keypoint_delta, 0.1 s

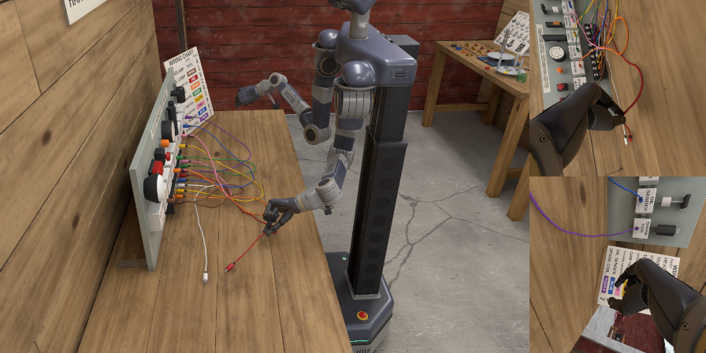R -112 762 1900, -36 64 67, -88 0 -48, 13, tips 15 27 125, 15 66 125, 6 44 74, -10 41 66, -21 40 59. L 8 856 1073, -60 64 -49, 63 0 -77, 0, tips 15 -38 126, 16 -52 126, 6 -45 63, -10 -43 56, -22 -42 51. Base. Camera 1733, 0 52 85, 100 0 0

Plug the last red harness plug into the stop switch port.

R500500500496500498504500502t500500499i500499500m500500500r500500500l500500499 L515522512502500497497500504t501483494i502513496m500501501r500500500l501501501 B500500500
